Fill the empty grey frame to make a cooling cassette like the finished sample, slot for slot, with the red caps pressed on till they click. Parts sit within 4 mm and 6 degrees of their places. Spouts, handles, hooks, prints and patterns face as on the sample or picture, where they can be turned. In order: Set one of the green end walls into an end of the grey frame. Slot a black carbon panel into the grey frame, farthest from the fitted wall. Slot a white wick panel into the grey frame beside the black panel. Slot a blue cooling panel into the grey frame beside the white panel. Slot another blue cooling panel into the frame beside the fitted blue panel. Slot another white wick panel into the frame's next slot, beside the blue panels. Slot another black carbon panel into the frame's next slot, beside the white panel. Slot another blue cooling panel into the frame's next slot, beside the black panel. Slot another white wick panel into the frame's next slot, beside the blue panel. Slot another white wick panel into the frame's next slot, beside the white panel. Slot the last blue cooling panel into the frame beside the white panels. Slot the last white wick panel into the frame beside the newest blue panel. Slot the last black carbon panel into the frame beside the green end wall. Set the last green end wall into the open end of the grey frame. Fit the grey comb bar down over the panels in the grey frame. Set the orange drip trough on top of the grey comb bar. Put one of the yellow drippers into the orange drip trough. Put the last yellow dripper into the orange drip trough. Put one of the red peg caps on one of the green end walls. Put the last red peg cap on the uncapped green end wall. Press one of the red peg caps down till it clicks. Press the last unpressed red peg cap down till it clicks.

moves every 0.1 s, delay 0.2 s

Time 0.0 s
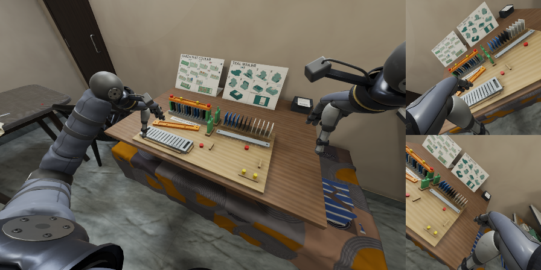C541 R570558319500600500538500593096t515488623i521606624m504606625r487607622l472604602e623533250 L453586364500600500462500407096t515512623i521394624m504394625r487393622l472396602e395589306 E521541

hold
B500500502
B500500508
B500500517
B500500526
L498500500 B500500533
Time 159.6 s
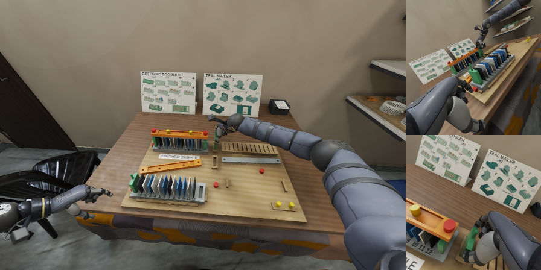C541 R519632397471596503509500600034t515512625i515580626m506544574r490540566l479539559e588576314 L405637311542590509447532422047t515496624i515412626m506457574r490460566l478461559e362572217 E490541

R500499500t502531494i503471493m500500497r500500497l501501498
R500492500m500500497r500500497l501500498
R500484498m500500497l500500498
R497482488m500500497r500500497l500500498
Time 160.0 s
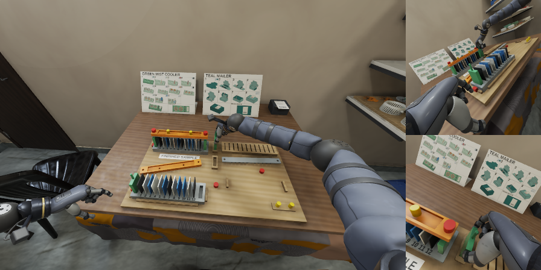C541 R519632397471596503509500600033t516513624i516577625m506544571r490540563l479539556e588575314 L405637311542590509447532422047t515496624i515412626m506457574r490460566l478461559e362572217 E490541

R494485476
R490490463m500500497r500501497l500501498
R487494454e515498492
R486496450m500500497r500501498l500501498e513499493
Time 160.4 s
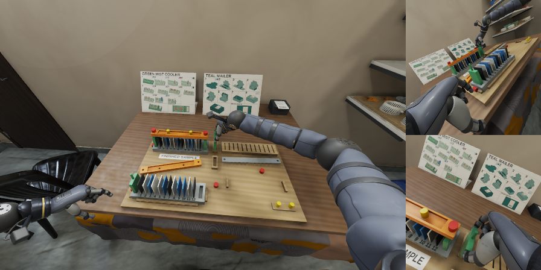C541 R517626392471596503510500600033t515512625i516577625m506544567r490540560l479540554e591573313 L405637311542590509447532422047t515496624i515412626m506457574r490460566l478461559e362572217 E490541

R486497450e510501494
R486498450499500500500e506504495
R486497450m500501499r499501499l500501499e504504496
R486497450e500505498
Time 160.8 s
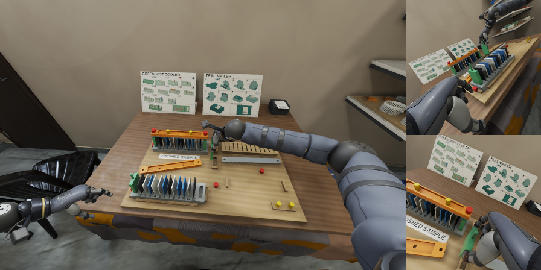C541 R511623372471596503510500600033t515512625i516577625m506544564r490541557l479541552e596573310 L405637311542590509447532422047t515496624i515412626m506457574r490460566l478461559e362572218 E490541

R485497450e495505501
R485497450499500500500e492505503
R486497451
R487498454
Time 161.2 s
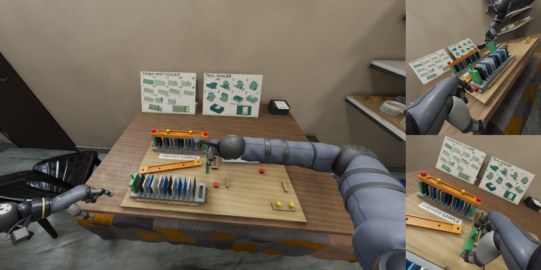C541 R505622351471596503510500599033t515512625i516577625m506545563r490542556l478542551e597576309 L405637311542590509447532422047t515496624i515412626m506457574r490460566l478461559e362572218 E490541

R488499459
R491505472t503531493r500501499
R495510486
R498509494
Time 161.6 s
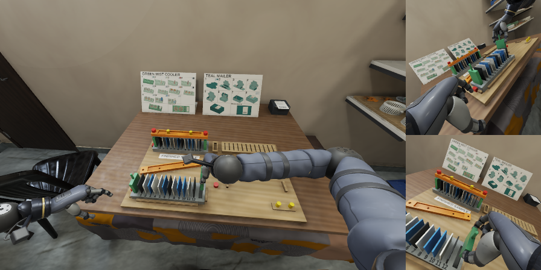C541 R500621333470596503510500599033t515512625i516577625m506545563r490542556l478542551e592580311 L405637311542590509447532422047t515496624i515412626m506457574r490460566l478461559e362572217 E490541

hold
hold
hold
R501501501
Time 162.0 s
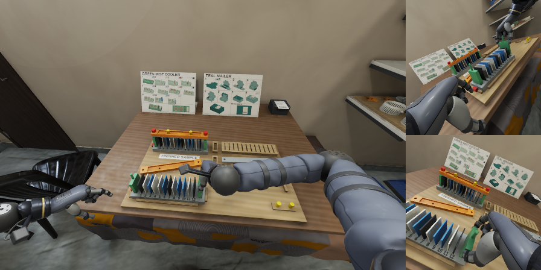C541 R498624327471596502510501599033t516513624i516578626m506545563r490543556l478542551e590583311 L405637311542590509447532422047t515496624i515412626m506457574r490460566l478461559e362572217 E490541

R502503501
R502505501
R501506500t503529494
R501506500
R500505500
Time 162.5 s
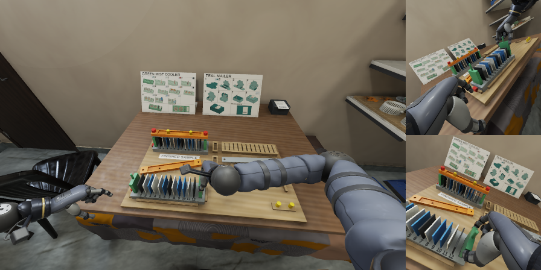C541 R498625328471596502510501599033t516513624i516578626m506545563r490543556l478542551e591583310 L405637311542590509447532422047t515496624i515412626m506457574r490460566l478461559e362572217 E490541

R500505500e499498501
R500506500e499498501
R500506500499499499500e499501500
R500506499
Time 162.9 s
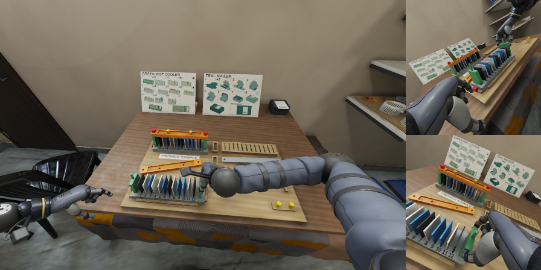C541 R498628328471596502510501599033t517513625i516578626m506545563r490543556l478542551e591583310 L405637311542590509447532422047t515496624i515412626m506457574r490460566l478461559e362572217 E490541

R500505499
R500505500
R500505500
R500503499
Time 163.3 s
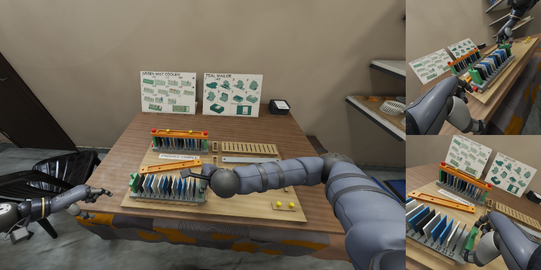C541 R498630328472596501509501600033t517513625i516578626m506545563r490543556l478542551e591584309 L405637311542590509447532422047t515496624i515412626m506457574r490460566l478461559e362572217 E490541

hold
hold
Rt501521497i501479496
Rt500506499i500494499
Rt500499500i500501500
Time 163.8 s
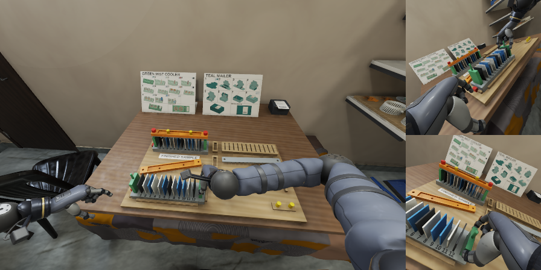C541 R498631328472596501509501600033t517513625i516578626m506545563r490543556l478542551e591585309 L405637311542590509447532422047t515496624i515412626m506457574r490460566l478461559e362572217 E490541

Rt501498500i501502500
Rt501497500i501503500
Rt500496500i500504500m500500501r500500501
Rt499492500i500508500m500499505r500499502l500499501
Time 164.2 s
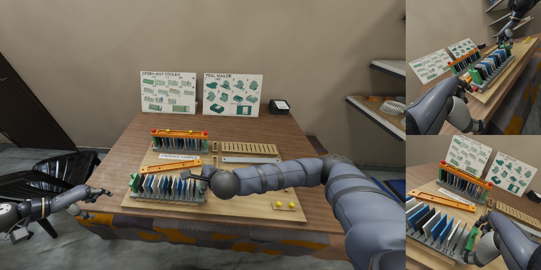C541 R498631328472596501509501600036t516511624i515580625m506545563r490543556l478542551e591585309 L405637311542590509447532422047t515496624i515412626m506457574r490460566l478461559e362572217 E490541

Rt498495500i499507500m500499506r500498506l501498505
Rm500500506r500499504l501497505
Rm500500506l501499506
R500497500m500500505r500498503
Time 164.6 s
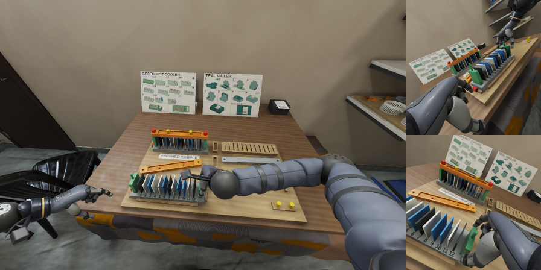C541 R498631328472596501509502600045t516505625i516586626m506544566r490542557l478541551e591585309 L405637311542590509447532422047t515496624i515412626m506457574r490460566l478461559e362572217 E490541

R500489500t500501500m500500504r500498504l500500503
R502481502
R510476508500500499500r500500502l500500501
R520478514e520478497
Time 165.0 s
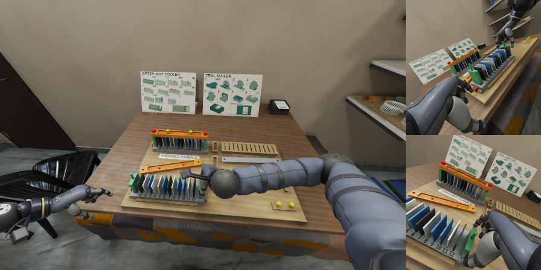C541 R498630328471596501509502600047t515504624i515589626m506544573r490539563l479539558e591584310 L405637311542590509447532422047t515496624i515412626m506457574r490460566l478461559e362572217 E490541

R533491522500499498500r500501501
R542505528r500501501
R546512531501499499500
R546513532501499499500
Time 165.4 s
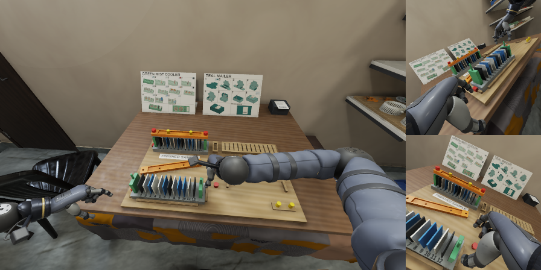C541 R504622332473596501509501600047t515505624i515589626m506544574r490539565l478539559e599577308 L405637311542590509447532422047t515496624i515412626m506457574r490460566l478461559e362572217 E490541

R545512532500499498500
R544512531500499498500e524486479
R544512531e519486482
R545512531501500499500
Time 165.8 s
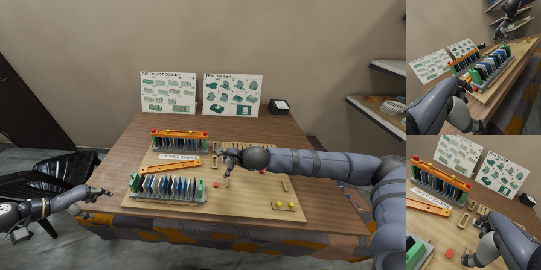C541 R526627347475597501507501600046t515505624i515589626m506544574r490540566l478539559e613572296 L405637311542590509447532422047t515496624i515412626m506457574r490460566l478461559e362572217 E490541

R546512531501499498500
R545512531500499498500
R544512531500500498500
R539512528
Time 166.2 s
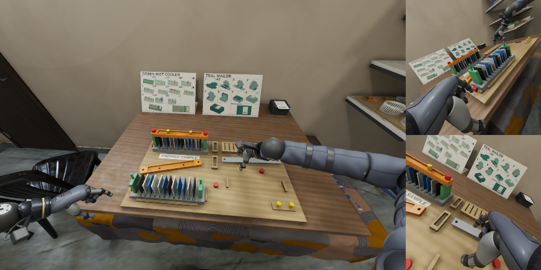C541 R546633360478597501506500600046t515505624i515589626m506544574r490540566l479539559e620568289 L405637311542590509447532422047t515496624i515412626m506457574r490460566l478461559e362572217 E490541

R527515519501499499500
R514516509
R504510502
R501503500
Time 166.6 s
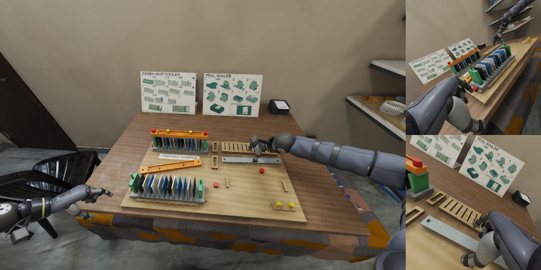C541 R562638371479598501505500600046t515505624i515589626m506544574r490540566l479539559e621567287 L405637311542590509447532422047t515496624i515412626m506457574r490460566l478461559e362572217 E490541

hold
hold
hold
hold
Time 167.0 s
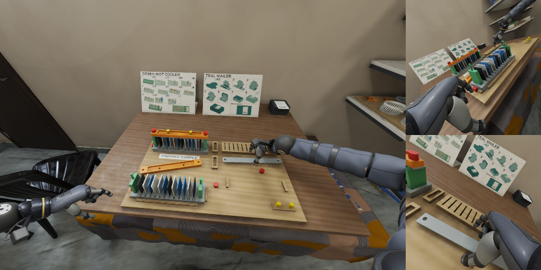C541 R563641371480598501505500600046t515505624i515589626m506544574r490540566l479539559e621568287 L405637311542590509447532422047t515496624i515412626m506457574r490460566l478461559e362572217 E490541

R503499494t500504500i500496500
R506498487t500502500i500499500
R512496477t500508500i500492500m500500499r500500499
R517496469t500502500i500497500m500499500r500500501
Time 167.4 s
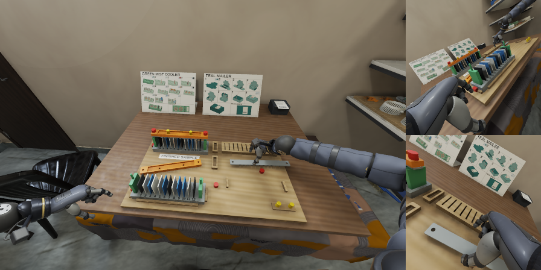C541 R564641370480598501505500600045t515506624i515588626m506544574r490540566l479539559e622568286 L405637311542590509447532422047t515496624i515412626m506457574r490460566l478461559e362572217 E490541

R518497466t500503500i500496500
R515499470t500503500i500496500m500500501r500500501
R510504481
R505509491t500503500
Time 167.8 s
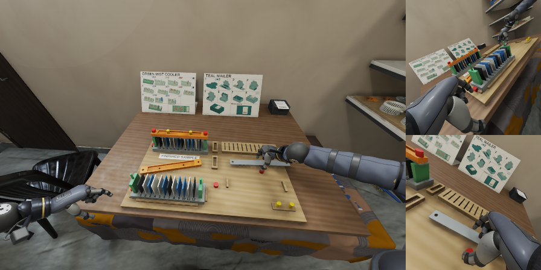C541 R569640361480598502505499600038t515511625i515583626m506543574r490540566l478539559e628564276 L405637311542590509447532422047t515496624i515412626m506457574r490460566l478461559e362572217 E490541

R502508497t501508499i501492499m500500499r500500499
Rt502519497i502481496m500500497r500500497l500500498
Rt500499500i500501500m500500499r500500499l500500501
Rt499494501m500500501r500500501
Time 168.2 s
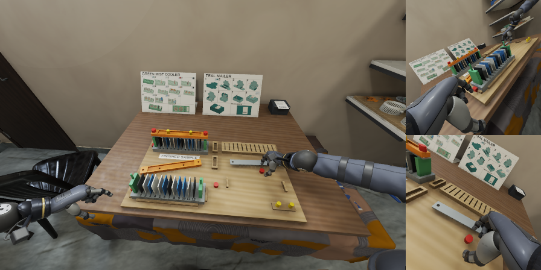C541 R573642353480598501505500600030t515515624i515577625m506544574r490540566l478539559e630562272 L405637311542590509447532422047t515496624i515412626m506457574r490460566l478461559e362572217 E490541

Rl501500501
hold
R500501501
R500506505500500499500
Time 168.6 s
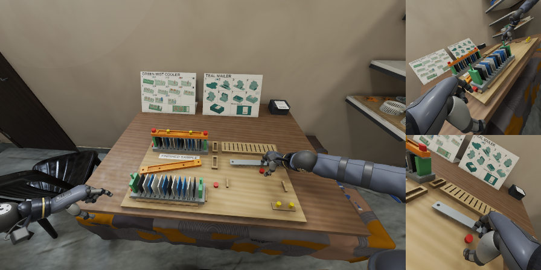C541 R573642353480598501505500600029t515516624i515577625m506543574r490540566l478539560e630562272 L405637311542590509447532422047t515496624i515412626m506457574r490460566l478461559e362572218 E490541

R500512508
R500513506
R500510503
hold
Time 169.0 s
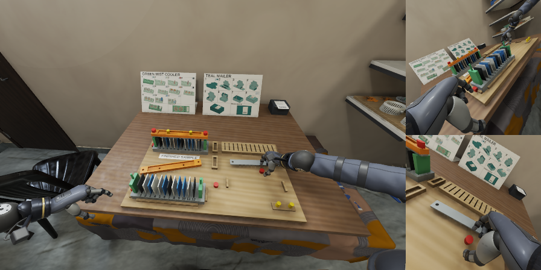C541 R573644355480598501505500600031t515515625i515578625m506543574r490540566l479539559e629564274 L405637311542590509447532422047t515496624i515412626m506457574r490460566l478461559e362572218 E490541

R501508500i499504501
R501507506498500500500i499505501
R501506510i499508501e496500509
R501504508i499513501
